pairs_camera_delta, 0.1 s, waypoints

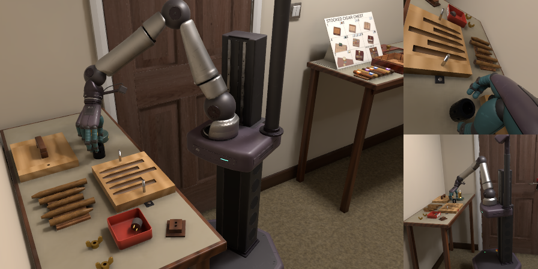R -362 32 1282, 1 89 46, -8 46 -88, 55, tips 15 12 125, 23 81 125, 6 82 125, -10 40 66, -21 39 60. Base. Camera 674, -1 -88 -47

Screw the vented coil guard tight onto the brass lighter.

position x=+0 y=+15 z=+8 rotation rx=+0.2 ry=+0.6 rz=+0.8 grip=-1 thumb thumb_x=+0 thumb_y=+0 thumb_z=+0 index index_x=+0 index_y=+0 index_z=+0 middle middle_x=+0 middle_y=+0 middle_z=+0 ring ring_x=-1 ring_y=+0 ring_z=+0 little little_x=+0 little_y=+0 little_z=+0 | base forward=+0 left=+0 turn_left=+0.0
